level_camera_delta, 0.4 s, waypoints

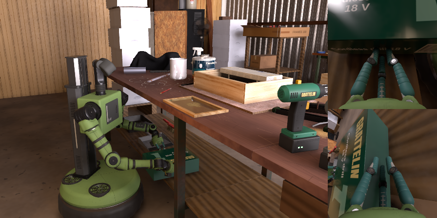R 89 918 1697, 57 50 65, 65 20 -73, 21. L -14 924 1952, 37 61 -70, -72 -29 -63, 21. Camera 993, 0 28 96, 100 1 0

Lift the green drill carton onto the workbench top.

R380472414503513501501 L426469397498518500501
